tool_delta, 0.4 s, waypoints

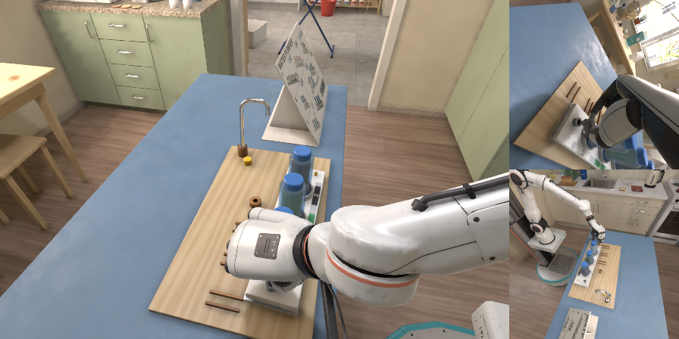R 16 507 291, 15 91 39, -96 3 29, 14, tips 22 41 176, 22 90 178, 9 64 89, -15 60 80, -31 59 73. Base. Camera 606, -1 66 75, 100 2 0

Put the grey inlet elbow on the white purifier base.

R502500505500500500486t501513497i502486496m500500500r500500500l501500501 B500500500
